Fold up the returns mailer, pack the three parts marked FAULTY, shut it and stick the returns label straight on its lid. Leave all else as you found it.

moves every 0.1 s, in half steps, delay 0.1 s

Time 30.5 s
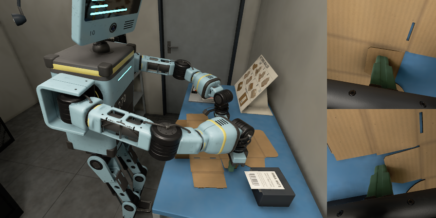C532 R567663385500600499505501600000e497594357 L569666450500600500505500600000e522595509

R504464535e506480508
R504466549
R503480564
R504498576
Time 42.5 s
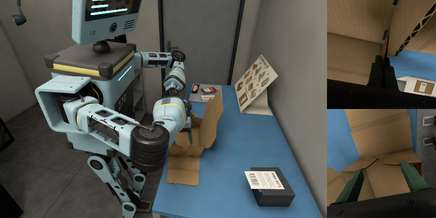C532 R515648409520598497403520515070e487583337 L540656463570570488516501599002e516591541

L490510499496502474500
R501510498501500503500 L494508498498502485500
R501518498504502516500 L497506497
R501524498504502526500
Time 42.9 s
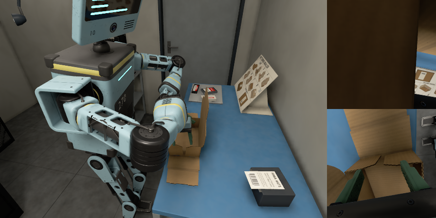C532 R515649409514599498402515516069e487583337 L538657463581557487516501599002e516598539

R500526500504500526500
R498526499504500522500
R496522499503500511500
hold
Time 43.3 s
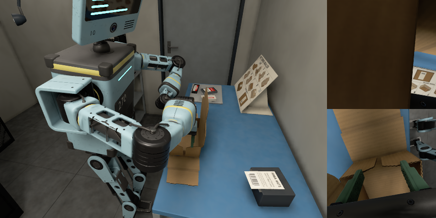C532 R515651409499600500401499516070e488585338 L538657463581557487516501599002e516599539

hold
L499504496501502498518
hold
hold
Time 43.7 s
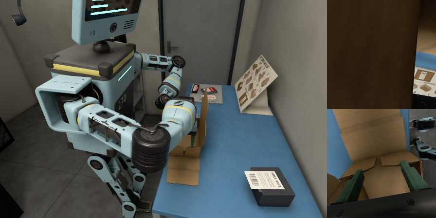C532 R515651409499600501401499516069e488585338 L538657463581557486516501599016e516599539

hold
R496518499499500502500 L501498503501500503500
L497466503506498521500
L492436512510498541500
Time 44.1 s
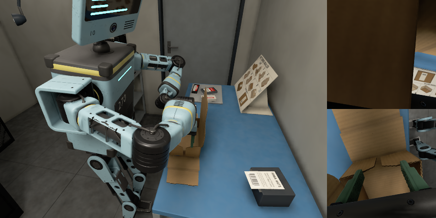C532 R515651409499600500401499516069e488585338 L537655463577563487516501599020e516596540

L483440543513500554500
L476466576512500562500e460444588
L479494600510500564500
L486518613509500559500
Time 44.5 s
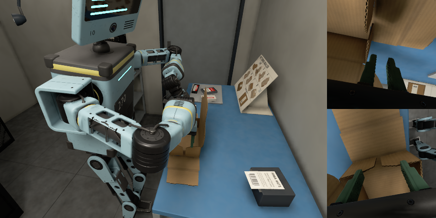C532 R515651409499600501401499516069e488585338 L532646478543590493517500599020e508583557

L496540614509500553500
L506552609509500547500
L509554599508500542500
L506546583506500533500
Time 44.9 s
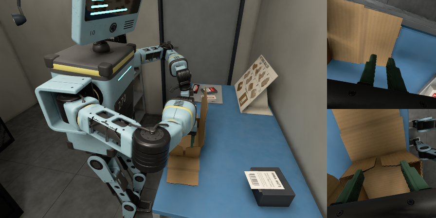C532 R515651409499600500401499516069e488585338 L533655499512599498517500599020e499583569

L502526547505500518500
L502508513
hold
hold
